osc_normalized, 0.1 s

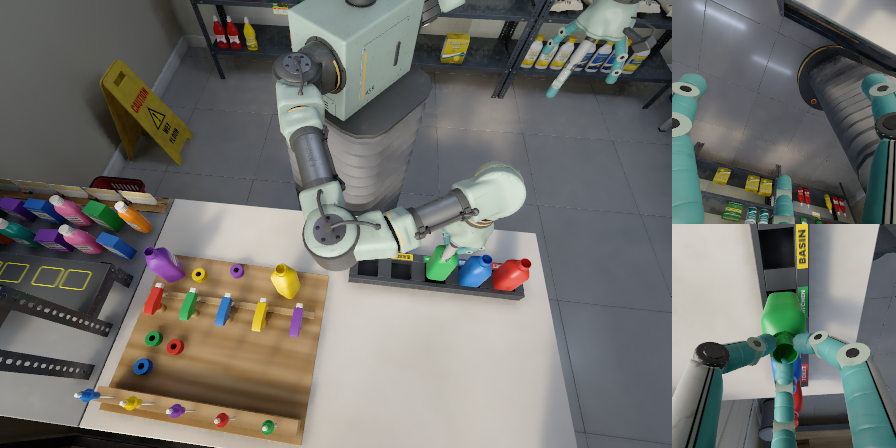R 494 -186 193, -1 0 -100, -4 100 0, 19, tips 0 -17 146, 15 9 146, -15 9 146. L 451 200 416, 0 0 -100, 0 -100 0, 142, tips 0 82 147, 71 -41 147, -71 -41 147. Base. Camera 526 -591 879, -34 34 -88, 72 69 -1

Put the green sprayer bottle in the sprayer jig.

[0.003, -0.002, -0.054, 0.000, 0.000, 0.000, 0.94, 0.000, 0.000, 0.000, 0.000, 0.000, 0.000, 0.000, 0.000, 0.000, 0.000, 0.000, 0.000, 0.000, 0.000, 0.000, -1.00, 0.000, 0.000, 0.000, 0.000, 0.000, 0.000, 0.000, 0.000, 0.000, 0.000, 0.000, 0.000]
